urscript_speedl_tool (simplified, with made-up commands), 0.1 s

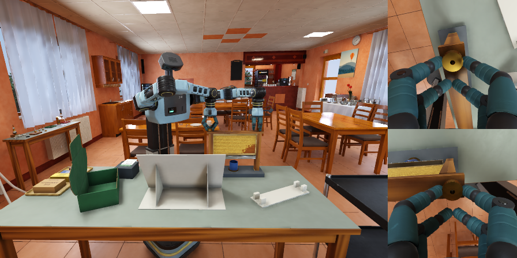R 98 284 1171, -1 100 0, -100 -1 9, 22, tips 18 -19 131, 19 19 130, -19 8 127, -19 -7 127. L 388 285 1146, 2 100 0, -21 1 -98, 22, tips 19 19 131, 19 -19 130, -19 -8 127, -19 7 127. Base. Camera 590, 0 24 97, 100 2 0

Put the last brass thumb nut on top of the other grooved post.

right: speedl(in_tool([0.005, -0.047, 0.004, -0.01, -0.02, 2.23]), a=5)
right: rq_move(238)
right: set_thumb([0.000, 0.000, 0.000])
right: set_index([0.000, 0.000, 0.000])
right: set_middle([0.000, 0.000, 0.000])
right: set_ring([0.000, 0.000, 0.000])
left: speedl(in_tool([0.004, -0.043, 0.001, -0.04, 0.01, 2.22]), a=5)
left: rq_move(238)
left: set_thumb([0.000, 0.000, 0.000])
left: set_index([0.000, 0.000, 0.000])
left: set_middle([0.000, 0.000, 0.000])
left: set_ring([0.000, 0.000, 0.000])
set_base([0.000, 0.000, 0.00])
